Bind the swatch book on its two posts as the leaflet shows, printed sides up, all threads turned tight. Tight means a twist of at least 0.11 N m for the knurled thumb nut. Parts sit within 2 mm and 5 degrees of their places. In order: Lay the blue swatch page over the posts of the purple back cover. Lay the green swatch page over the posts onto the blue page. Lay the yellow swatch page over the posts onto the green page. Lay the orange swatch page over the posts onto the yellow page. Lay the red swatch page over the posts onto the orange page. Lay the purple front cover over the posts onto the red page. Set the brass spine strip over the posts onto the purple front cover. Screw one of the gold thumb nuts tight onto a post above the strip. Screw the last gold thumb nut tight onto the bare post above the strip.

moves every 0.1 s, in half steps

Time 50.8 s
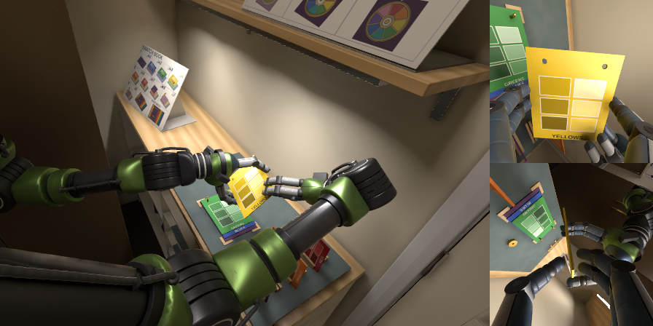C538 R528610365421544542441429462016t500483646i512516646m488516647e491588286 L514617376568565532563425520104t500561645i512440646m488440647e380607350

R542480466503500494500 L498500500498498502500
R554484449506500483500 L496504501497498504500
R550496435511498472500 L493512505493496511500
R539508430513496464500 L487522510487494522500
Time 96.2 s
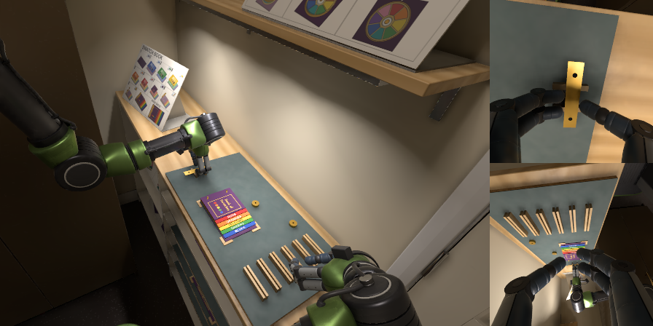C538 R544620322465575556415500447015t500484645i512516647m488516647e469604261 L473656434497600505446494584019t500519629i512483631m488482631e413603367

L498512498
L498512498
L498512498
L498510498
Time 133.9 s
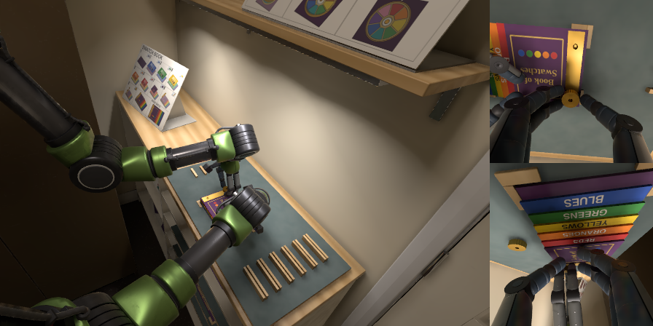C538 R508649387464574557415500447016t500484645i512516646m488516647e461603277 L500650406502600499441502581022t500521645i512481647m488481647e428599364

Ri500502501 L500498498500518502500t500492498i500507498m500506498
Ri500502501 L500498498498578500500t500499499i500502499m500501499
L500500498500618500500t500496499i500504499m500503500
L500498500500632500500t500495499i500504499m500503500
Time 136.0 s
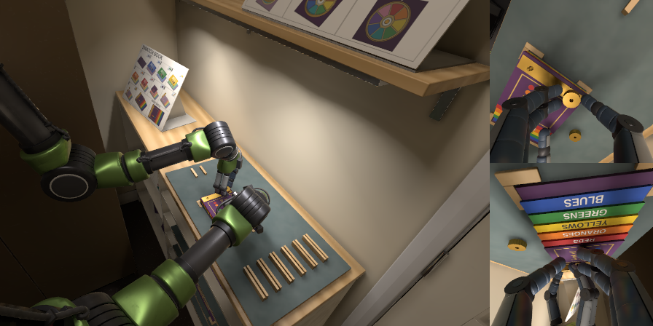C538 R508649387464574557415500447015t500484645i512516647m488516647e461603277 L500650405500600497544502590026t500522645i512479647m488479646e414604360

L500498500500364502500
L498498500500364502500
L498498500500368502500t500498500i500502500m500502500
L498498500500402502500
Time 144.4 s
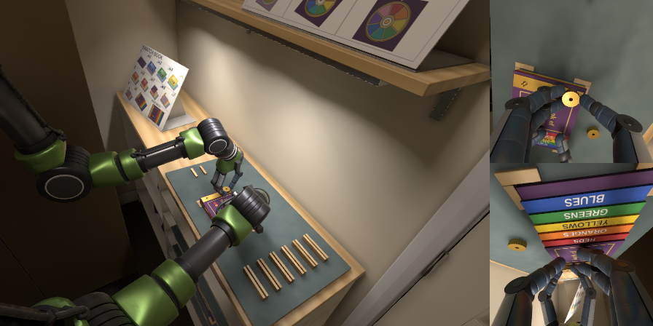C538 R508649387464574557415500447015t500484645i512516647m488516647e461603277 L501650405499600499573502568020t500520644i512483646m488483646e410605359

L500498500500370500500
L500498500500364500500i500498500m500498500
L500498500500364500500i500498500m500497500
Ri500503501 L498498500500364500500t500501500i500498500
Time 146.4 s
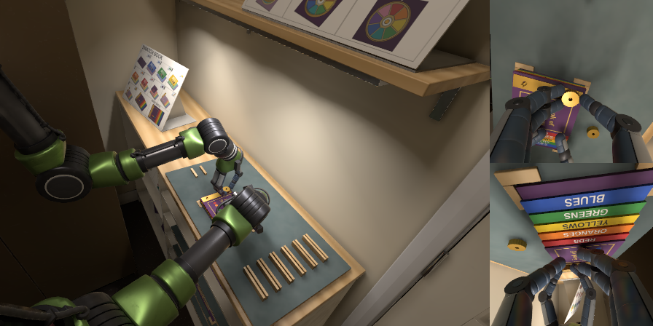C538 R508649387464574557415500447015t500484645i512516646m488516647e461603277 L501650405499600498568502574021t500520645i512482646m488483646e410605359

Ri500504502 L498498500500368500500t500501500i500499500
L500498500500364500500i500498500m500499500
L500498500500364500500i500498500m500498500
L498498500500364500500t500501500m500498500
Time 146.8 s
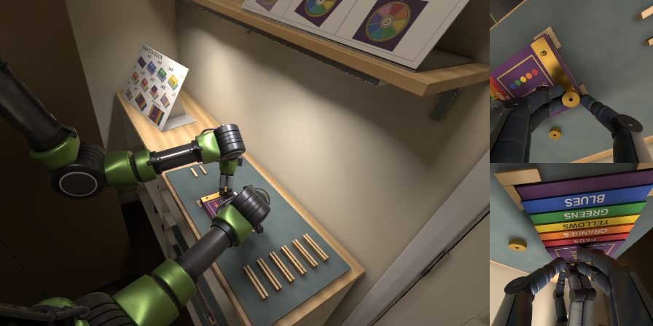C538 R508649387464574557415500447016t500484645i512516647m488516647e461603277 L501650405501600498494502600024t500521645i512480647m488481646e420602361

L498498498500366502500t500498500i500502500m500502500
L498498498500400502500t500496499i500503499
Lt500488496i500510497m500509497
L498498498498518502500t500500501i500501500m500500501
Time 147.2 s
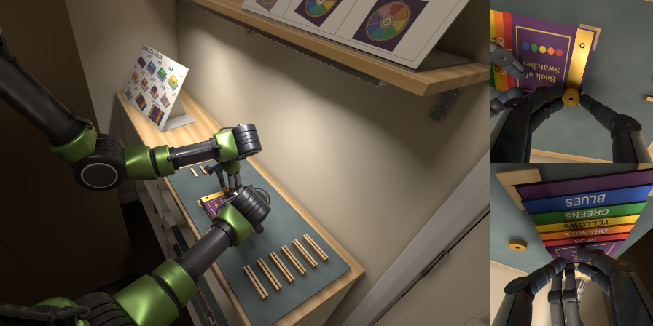C538 R508649387464574557415500447016t500484645i512516647m488516647e461603277 L500650406503600499438502578021t500520645i512482646m488482646e429598364

L500498498500578502500t500493498i500505499m500504499
L500498498500618502500t500488495i500509497m500507498
Ri500503501 L500498498502632500500
L500498498502636500500t500489496
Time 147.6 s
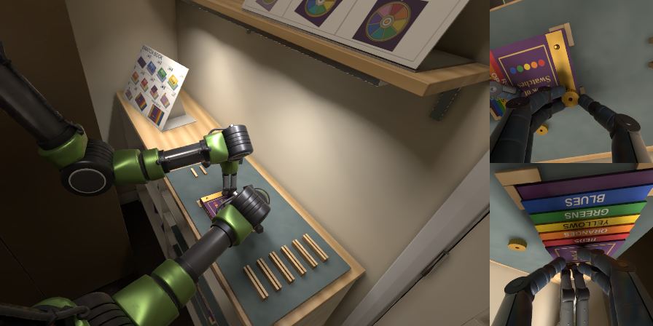C538 R508649387464574557415500447016t500484645i512516647m488516647e461603277 L500650406500600498487502599016t500517644i512484646m488485646e421602361

L500498498502636498500t500490497i500508498
L500498498502636498500t500491497i500507498m500506498
Ri500503502 L500496498502632498500t500492497i500506498m500505498
L500496500502598498500t500497499i500502499m500502499
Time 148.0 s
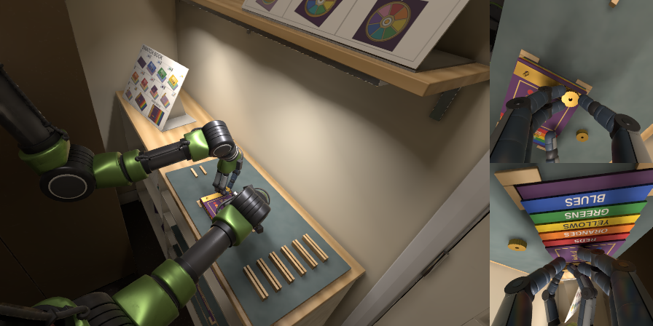C538 R508649387464574557415500447016t500484645i512516646m488516647e461603277 L501650405499600498556502583016t500518644i512484646m488485646e411605360

L500496500502554498500t500501500i500499500m500499500
L500498500500520498500t500502500i500498500m500498500
Lt500502500i500498500m500498500
Ri500503501
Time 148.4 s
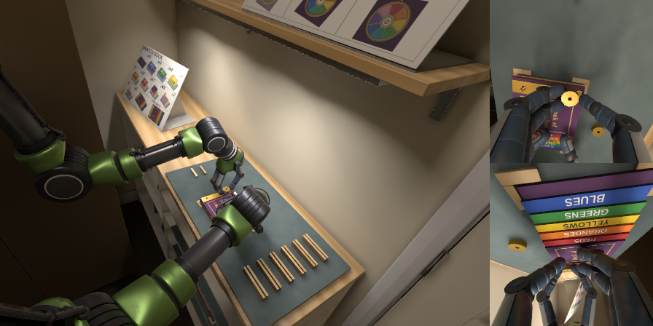C538 R508649387464574557415500447016t500484645i512516647m488516647e461603277 L501649405499600499580501559021t500520645i512481646m488483646e409605360

hold
hold
L498500498500454500500
L496500499500408500500
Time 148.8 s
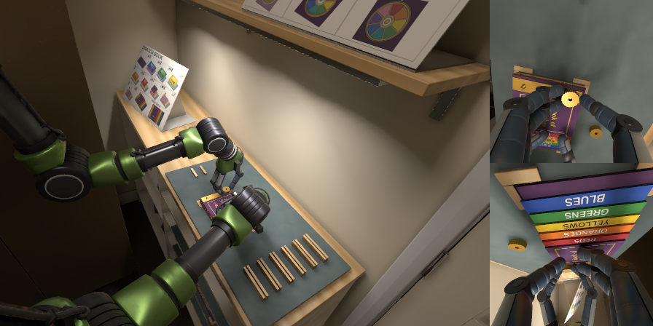C538 R508649387464574557415500447016t500484645i512516647m488516647e461603277 L501650405499600499572502570022t500520645i512481646m488482646e410605360

L498498498500374500500m500499500
L498496500500366500500i500499500m500498500
L500498500500366500500
L500498500500366500500m500499500
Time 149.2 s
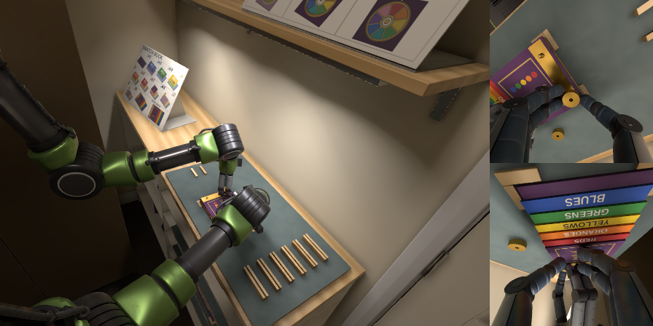C538 R508649387464574557415500447016t500484645i512516647m488516647e461603277 L500650405501600497510502599023t500521645i512480646m488481646e417603360

Ri500502501 L500498500500364500500
L498498500500372502500t500498501i500503501m500502501
L498498500500410502500t500498500i500502500m500501500
L498498498500462502500t500490497i500508498m500507498
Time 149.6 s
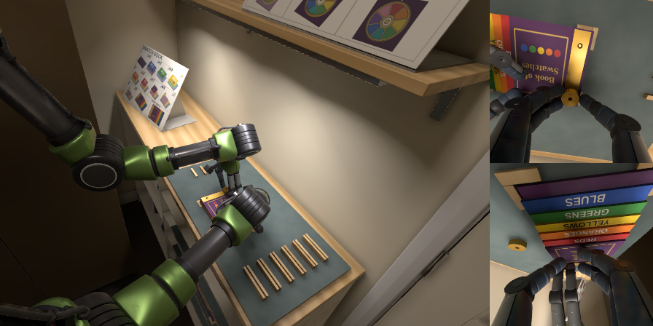C538 R508649387464574557415500447016t500484645i512516647m488516647e461603277 L500650406502600499437502578021t500519645i512482647m488482646e428599364

L500498498500532502500t500498500i500502500m500501500
L500498498500586500500t500495498i500505498m500504499
L500498498500620500500t500491497i500509498m500506499
L500498498500632500500t500489496i500509497m500507498
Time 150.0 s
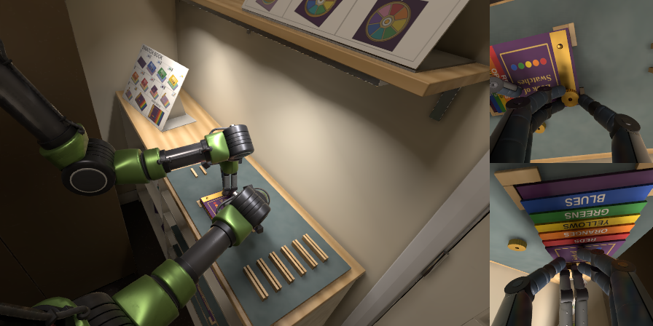C538 R508649387464574557415500447015t500484645i512516646m488516647e461603277 L500650406501600498471502596017t500518645i512484646m488484646e423601362

L500498498502636500500
L500498498502636500500t500491497i500506498
L500498498502636498500t500492498m500504499
L500498498502628498500t500495498i500504499m500502499
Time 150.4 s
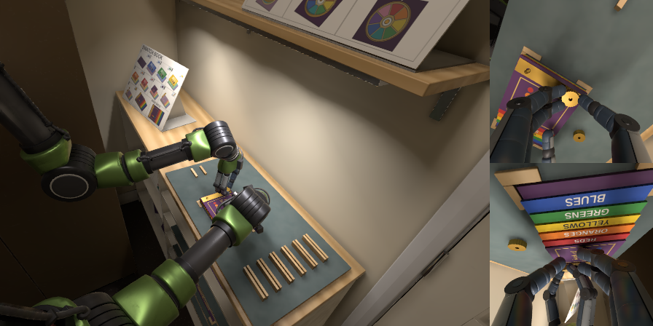C538 R508649387464574557415500447015t500484645i512516646m488516647e461603277 L501650405498600498551503586016t500518645i512484646m488485646e413604360

Ri500503502 L500498500501590496500t500498500i500501500m500501500
L498498500501540496500t500501500i500499500m500499500
L498498500500470498500t500502500i500498500m500498500
L496500501498414500500t500503500i500498500m500497500
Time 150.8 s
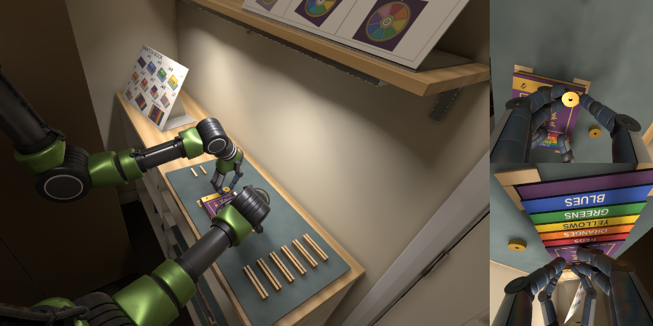C538 R508649387464574557415500447015t500484645i512515647m488516647e461603277 L501650405499600499571501570020t500520645i512483646m488483646e409605359

L498500500498378500500i500498500m500498500
L500498500500366500500
L500498500502364500500t500500499i500498500m500499500
L500498500502366500500i500498500m500499500
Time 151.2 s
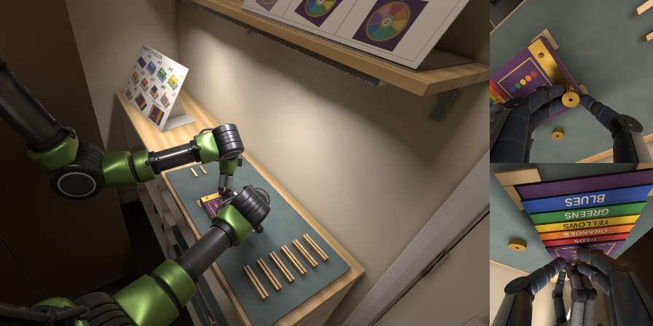C538 R508649387464574557415500447015t500484645i512516647m488516647e461603277 L500650405501600498500502600023t500521645i512481647m488481646e417603360

L498498500500366500500t500501500i500498500m500498500
L498496498500372502500t500498501i500503500m500502500
L498496498498410502500i500503500
L498498498500460502500t500501500i500501500m500499500
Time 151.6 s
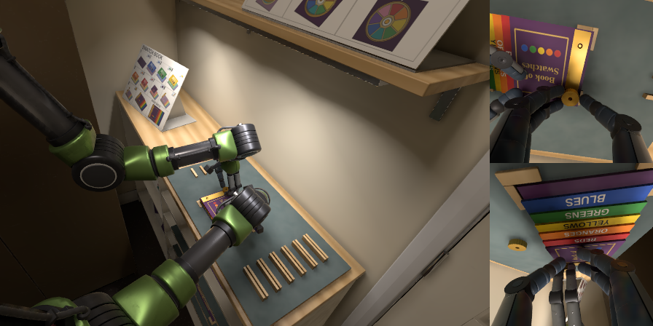C538 R508649387464574557415500447015t500484645i512516647m488516647e461603277 L500649406502600499437502578021t500520645i512482646m488482646e428599364

Ri500504501 L500500498498532502500t500495498i500505499m500504499
L500500498500586500500t500490496i500508497m500508498
L500498498500622500500t500485495i500512496m500512497
L500498500502632500500t500489496i500509497m500508498
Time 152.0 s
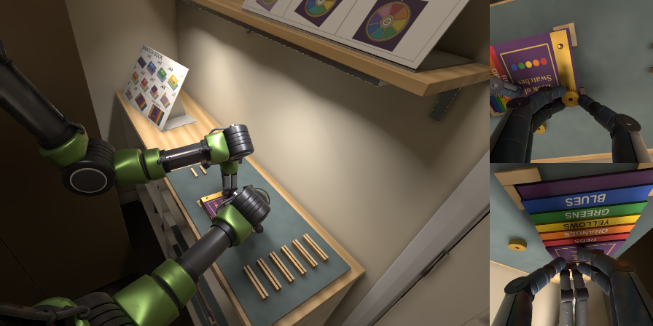C538 R508649387464574557415500447015t500484645i512516646m488516647e461603277 L500650405501600498482503598016t500517644i512485646m488485646e423601362

L500498500502636500500t500488496i500509497m500508497
L500498498502636500500
L500498498502636498500t500490497i500508498m500507498
Ri500504502 L500498498502628498500t500493497i500505498m500505498
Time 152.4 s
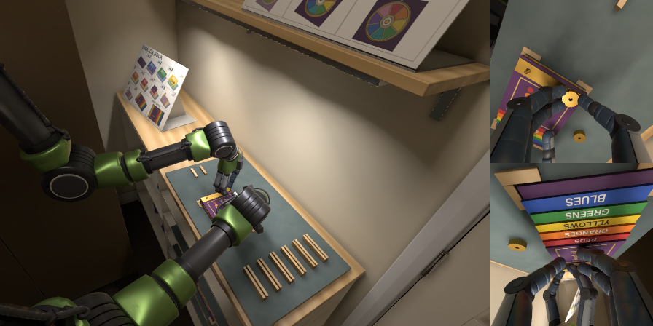C538 R508649387464574557415500447016t500484645i512516646m488516647e461603277 L501650405498600498559503580016t500517644i512485646m488485646e413604360

L500496500501590496500t500497499i500502499m500502499
L500496500501540496500t500501500i500499500m500499500
L498498500500470498500t500502500i500498500m500498500
L498498500498414500500t500502500i500498500m500498500
